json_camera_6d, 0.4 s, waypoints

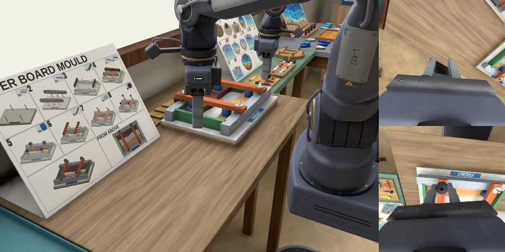R 252 -171 1185, 0 89 45, -34 43 -84, 29. L 17 -16 750, 0 89 45, 2 -45 89, 31. Base. Camera 515, 0 -89 -45
{"right": {"position": [0.252, -0.171, 1.185], "rotation": [0.939, 0.154, -0.307, -0.343, 0.425, -0.838], "gripper": 0.029}, "left": {"position": [0.017, -0.016, 0.750], "rotation": [-1.000, -0.011, 0.021, 0.024, -0.451, 0.892], "gripper": 0.031}, "base": [0.000, 0.000, 0.000]}

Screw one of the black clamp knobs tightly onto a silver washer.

{"right": {"position": [0.252, -0.168, 1.187], "rotation": [0.939, 0.155, -0.307, -0.344, 0.423, -0.839], "gripper": 0.000}, "left": {"position": [0.017, -0.016, 0.750], "rotation": [-1.000, -0.011, 0.021, 0.024, -0.452, 0.892], "gripper": 0.031}, "base": [0.000, 0.000, 0.000]}
